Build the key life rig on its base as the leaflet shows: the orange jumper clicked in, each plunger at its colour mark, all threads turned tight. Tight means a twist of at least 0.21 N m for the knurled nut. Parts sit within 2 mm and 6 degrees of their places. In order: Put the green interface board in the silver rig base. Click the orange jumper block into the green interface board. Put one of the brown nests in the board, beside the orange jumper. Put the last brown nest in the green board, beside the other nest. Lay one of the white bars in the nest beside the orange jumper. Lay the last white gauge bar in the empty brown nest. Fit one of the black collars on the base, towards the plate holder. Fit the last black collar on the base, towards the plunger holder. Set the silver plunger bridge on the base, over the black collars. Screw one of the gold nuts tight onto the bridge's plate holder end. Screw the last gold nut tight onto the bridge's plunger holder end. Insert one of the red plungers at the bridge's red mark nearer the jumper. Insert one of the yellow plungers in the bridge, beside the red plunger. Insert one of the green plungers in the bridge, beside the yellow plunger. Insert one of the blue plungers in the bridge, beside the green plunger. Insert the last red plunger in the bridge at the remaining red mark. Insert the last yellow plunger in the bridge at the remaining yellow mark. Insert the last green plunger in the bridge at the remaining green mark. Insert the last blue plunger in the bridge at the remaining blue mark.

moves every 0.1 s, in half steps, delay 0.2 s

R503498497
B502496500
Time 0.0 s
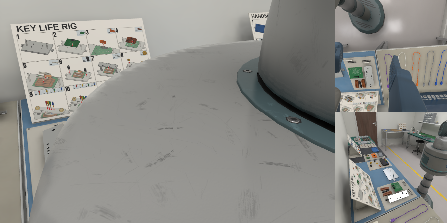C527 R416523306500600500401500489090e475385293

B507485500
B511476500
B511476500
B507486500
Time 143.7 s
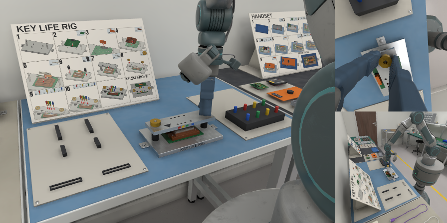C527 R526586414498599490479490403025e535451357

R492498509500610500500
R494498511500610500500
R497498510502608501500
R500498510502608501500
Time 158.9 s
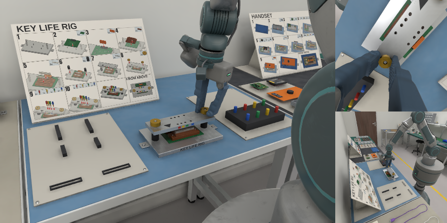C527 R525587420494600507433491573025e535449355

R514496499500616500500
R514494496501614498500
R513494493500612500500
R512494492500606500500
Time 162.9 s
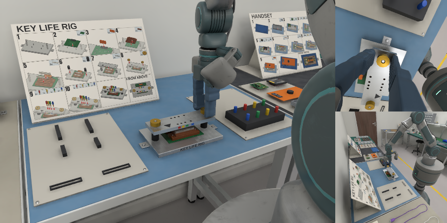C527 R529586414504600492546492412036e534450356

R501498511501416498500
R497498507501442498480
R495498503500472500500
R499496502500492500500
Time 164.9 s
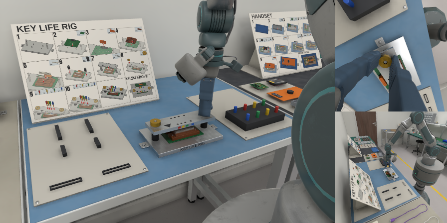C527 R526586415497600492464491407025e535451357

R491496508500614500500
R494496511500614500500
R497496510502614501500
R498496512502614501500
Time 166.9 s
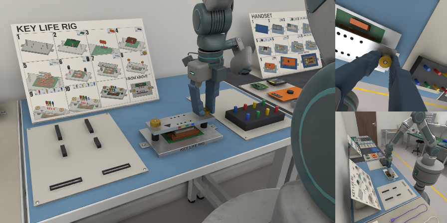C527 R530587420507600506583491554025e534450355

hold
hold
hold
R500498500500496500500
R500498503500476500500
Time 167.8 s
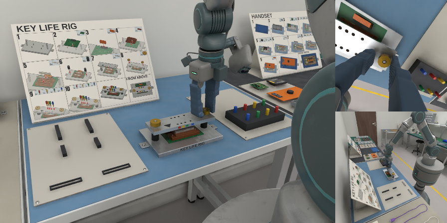C527 R530586421506600506572491568036e534450355

R483496502502390501500
R483498496502390501500
R484498495502390501500
R485498490500388500500
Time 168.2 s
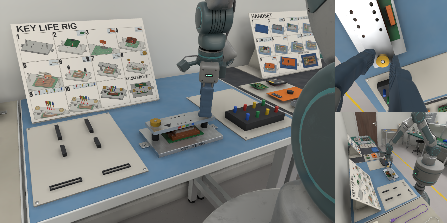C527 R528586422502600509515491598036e534450355

R486498489500388500500
R489498486500390500500
R491496482500390500500
R495496481499390502500
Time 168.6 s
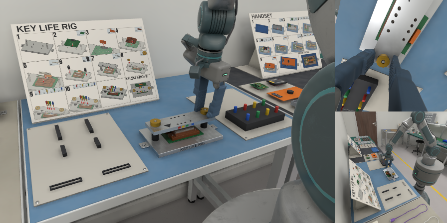C527 R524587421494600507430491571036e535450355

R497498482499390502500
R502500481499388502500
R505498481500388500500
R509496482500390500500
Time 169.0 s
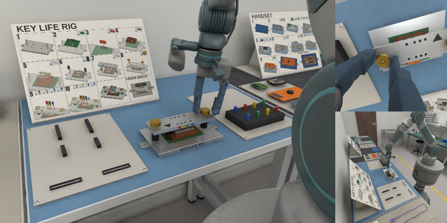C527 R522586418491600501401491507036e535450356

R511496483500390500500
R513498487500390500500
R516500490500390500500
R518498494500390500500
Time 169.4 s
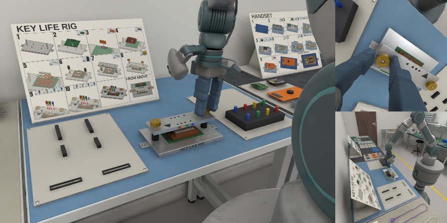C527 R524586414494600494435492425036e535450356

R520498498498390499500
R517496501498390499500
R516498505500390500500
R515498507501392498500
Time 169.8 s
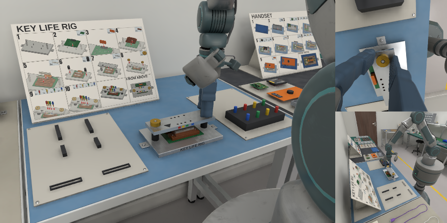C527 R528586413500600492511492401036e535450356

R512498510501398498500
R504496511501420498500
R498498509500446500480
R497498503500472500500
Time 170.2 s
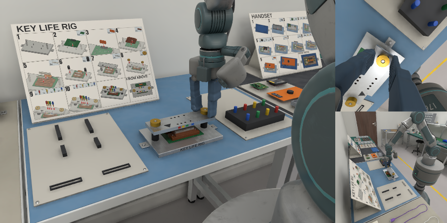C527 R531587415506600495579492439036e534450356

hold
hold
R500496497500500500500
hold
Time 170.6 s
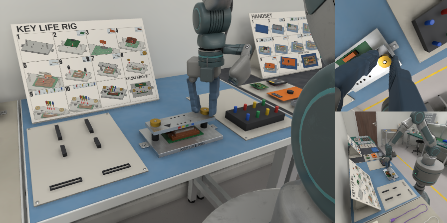C527 R531587416508600497592492461027e534451356

R500496497500504500500
R498496496500524500500
R496496492500548500500
R495496491500576500500
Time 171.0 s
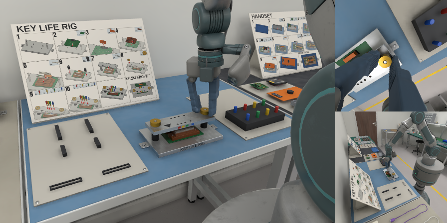C527 R530587416508600496591491458026e533451356

R490496490500598500500
R489496491500610500500
R488498493500612500500
R485498496502612501500
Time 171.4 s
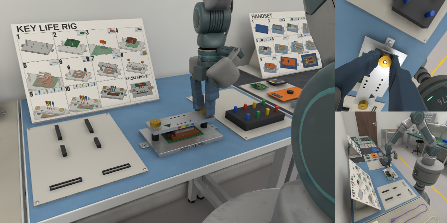C527 R529587415505600493550491414026e534451357

R486498499502612501500
R486498501500610500500
R489498504499610502500
R489498507500612503500
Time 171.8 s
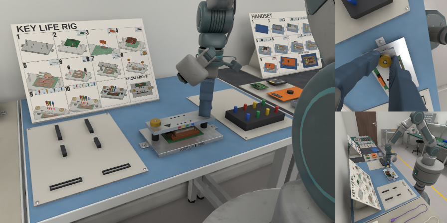C527 R526587414497600492470492405026e535451357

R491498508502612501500
R492498509500610500500
R497498510500610500500
R498498512502612501500
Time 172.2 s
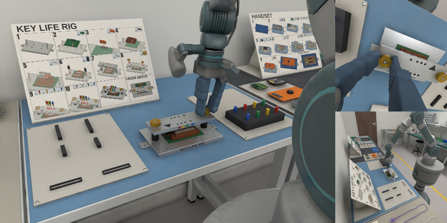C527 R524587416492600497410491458026e535451357

R501496511502612501500
R504498511500610500500
R507496508500612500500
R509496508500614500500
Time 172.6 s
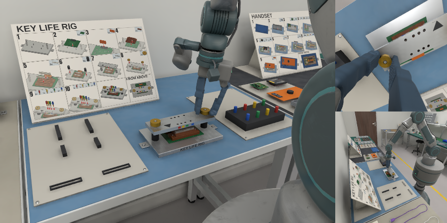C527 R524587419491600504408491538026e536450356

R512498504500614500500
R513498503501610498500
R513498500501604498500
R511498499500584500500
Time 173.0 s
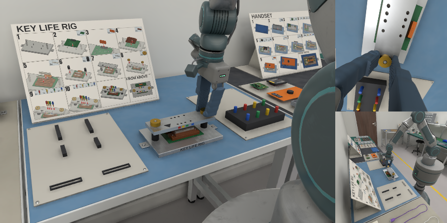C527 R526587421495600508457491590026e535449355

R508500496500558500500
R504500495501530498500
hold
R500500497500502500500
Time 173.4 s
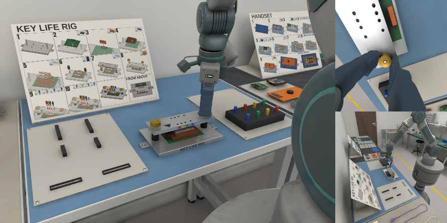C527 R528586421501600509518491598027e534449355

hold
hold
R503500497500520500500
R504500495500540500500
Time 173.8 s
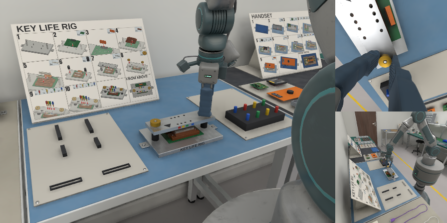C527 R528586421502600509520490597026e534449355

R507500495500554500500
R507500495500558500500
R507500495500562500500
R505500494500564500500
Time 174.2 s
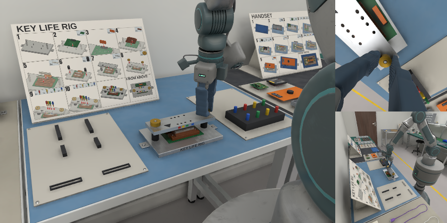C527 R529586421504600509548491587025e534449355

R503500493500556500500
R503500493500544500500
R502500494500526500500
hold
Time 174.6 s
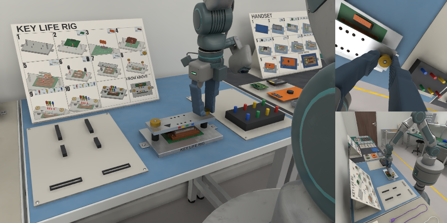C527 R530586420507600506579491560027e534449355

hold
R498500499500500500510
R498500499500500500508
hold
hold
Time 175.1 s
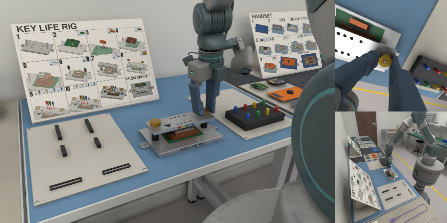C527 R530586420507600506584491554026e534449355

hold
hold
R498482499
R503468500500496500500
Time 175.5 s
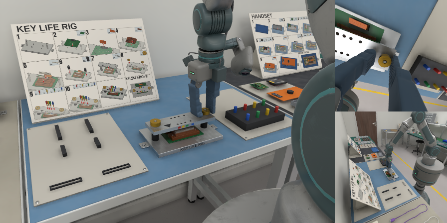C527 R530587420507600506584491554034e534450355

R520462511499484502500
R538468523499468502485
R555482534497450503500
R564494539497438503500
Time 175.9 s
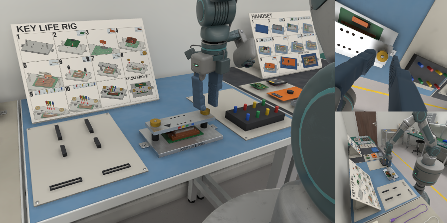C527 R532582420507600506581491558034e535447353

R565502540496434502500
R561504536496432502500
R559508535496430502500
R561510536497432500500
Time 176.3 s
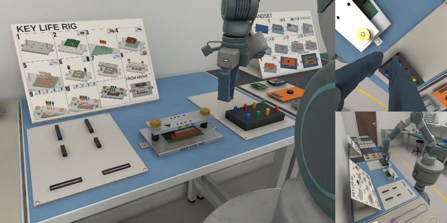C527 R546580430502600504545495589019e543450356

R561514536497436500500
R559516535498440499500
R547518525498456499500
R529518515498472499500
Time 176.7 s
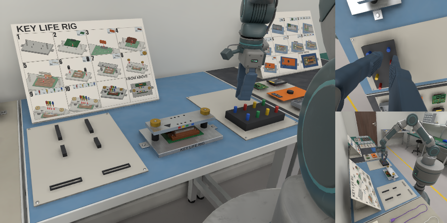C527 R559583438499600501497499600019e550457363

R511510506
R502502501
hold
hold
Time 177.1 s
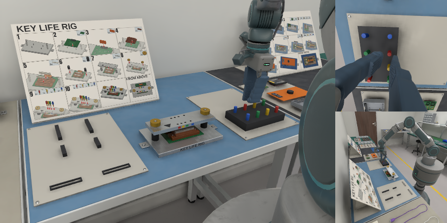C527 R565587441499600500479500598019e554462367

hold
hold
R497498497
R495498496
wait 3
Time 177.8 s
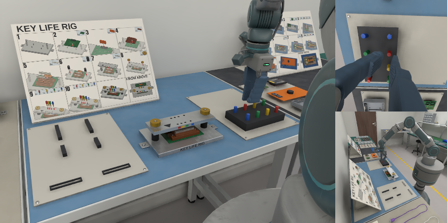C527 R565587441500600500479500598019e554462367

R500510497
R501524496
R500530497
R500526497
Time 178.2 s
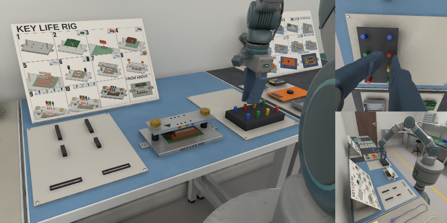C527 R565588441500600500479500598019e554463368

R498514496
R499502494
hold
hold
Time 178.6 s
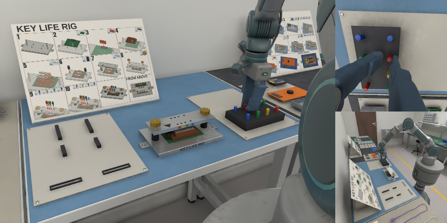C527 R565593441500600500479500598019e554465370

R500498497500498500488
hold
hold
hold
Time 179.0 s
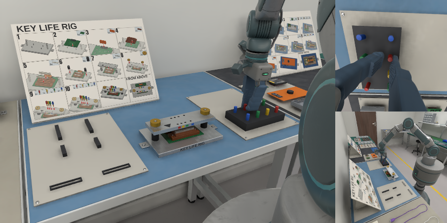C527 R565593440500600500479500598010e555465370

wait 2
R498480499
R497462497
R491448495
R479446488500498500500
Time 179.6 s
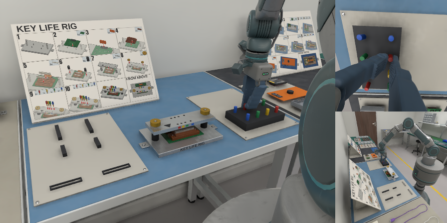C527 R565592440499600500479500598009e555465369

R454448478501494498500
R428456465500492500500
R413464458502490501500
R410472455502488501500
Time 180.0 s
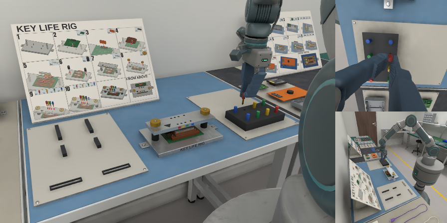C527 R560582438500600501476499597009e551457363

R408478454502488501500
R407484456499488502500
R407486456499486502500
R407490456500486503500
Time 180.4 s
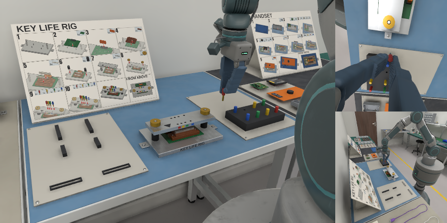C527 R541576429500600502469498595009e542449355

R408494454502488501500
R410500455502490501500
R413508458500490503500
R422518463500492503500
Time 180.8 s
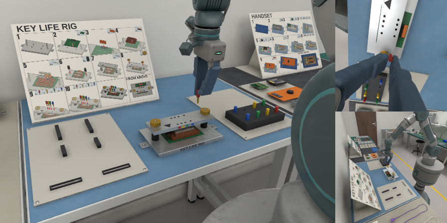C527 R521574420499600503460497591009e533445349

R452526474499494502500
R479530488
R495518496
hold
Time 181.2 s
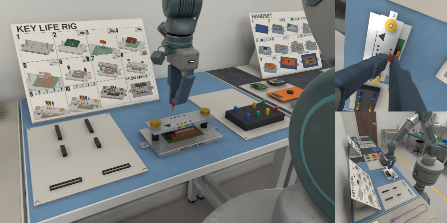C527 R506577413499600503455497589009e525445348

hold
hold
hold
R504500498
